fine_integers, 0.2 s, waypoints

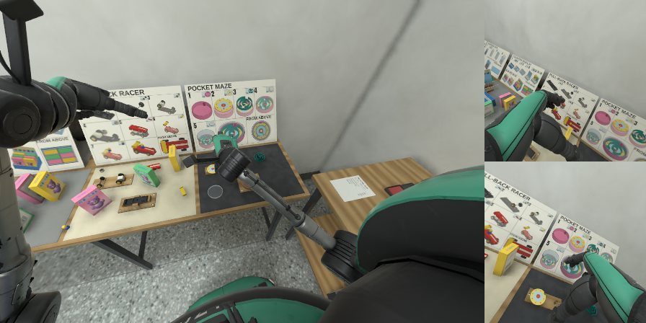R 527 -115 917, 43 8 -90, 88 -27 39, 96, tips 15 -12 123, 23 105 124, 6 106 125, -9 40 66, -21 39 60. L 498 78 1162, 52 -59 -62, -78 -62 -6, 96, tips 15 12 123, 21 -106 124, 4 -106 125, -13 -107 122, -28 -104 102. Camera 109 -31 1347, 61 -27 -74, -38 -93 3
52746,-11478,91695,22762,17664,5866,9600,1510,-1225,12300,2327,10522,12438,592,10627,12532,-945,4002,6598,-2089,3936,5978,49831,7774,116157,22959,-11467,11458,9600,1505,1197,12309,2112,-10565,12424,396,-10619,12530,-1256,-10690,12154,-2814,-10437,10222

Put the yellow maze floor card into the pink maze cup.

53493,-11292,90573,22924,17808,5391,8572,1509,-268,12451,2326,9272,12551,591,9661,12531,-948,4001,6583,-2074,3945,5981,49838,7775,116160,22959,-11467,11458,9600,1502,1195,12310,2112,-10562,12425,396,-10616,12531,-1257,-10692,12153,-2815,-10436,10223
